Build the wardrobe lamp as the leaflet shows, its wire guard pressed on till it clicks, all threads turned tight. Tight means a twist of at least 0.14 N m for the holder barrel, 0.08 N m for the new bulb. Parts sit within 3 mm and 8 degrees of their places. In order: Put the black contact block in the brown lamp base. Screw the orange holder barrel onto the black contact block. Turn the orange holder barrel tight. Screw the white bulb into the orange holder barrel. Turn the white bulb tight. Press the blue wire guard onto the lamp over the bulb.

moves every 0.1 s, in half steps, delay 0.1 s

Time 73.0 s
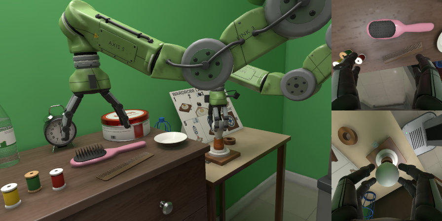C513 R551571475500600500526500403051t519467647i518534646m482534646r482466647e605525423 L456539385500600500589500546126t518574647i518426647m482426647r482574647e524504365

R504500499500388500500
R502498500500388500500
R502500498500388500500
R502498500500388502500
R502498498500388502500
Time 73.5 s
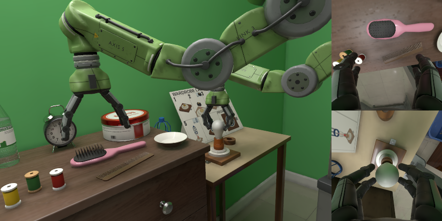C513 R551571475500600499595499469051t519466647i518534646m482534646r482466647e605522423 L456539385500600500589500546126t518574647i518426647m482426647r482574647e524504365

R504498499502388502500
R502498498502388502500
R502500498500386500500
R502500500500388500500
R502500500500392500500
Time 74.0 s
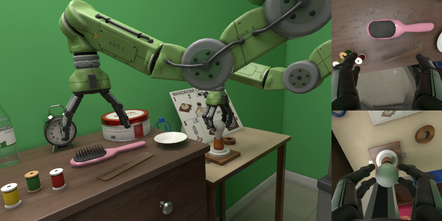C513 R551571475500600500577500563051t519466647i518534646m482534646r482466647e606519423 L456539385500600500589500546126t518574647i518426647m482426647r482574647e524504365

R502498500500414502500
R502498500500438502500
R504498499500450500500
R502498500500454500500
R502498500500460500500t499504500i500497500m500497500r500504500
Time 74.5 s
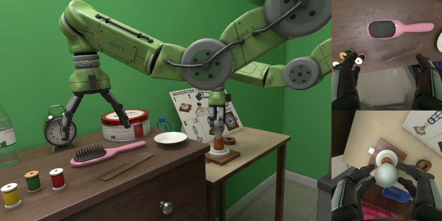C513 R551571475500600500523500597051t519466647i518534646m482534646r482466647e606517423 L456539385500600500589500546126t518574647i518426647m482426647r482574647e524504365

R502500498500476500500t499505500i500496500m500495500r500505500
Rt500505500r500505500e504480497
Rt500505500i500496500m500496500r500505500
Rt500505500i500496500m500496500r500505500
Rt500499500i500496500m500501500r500500499
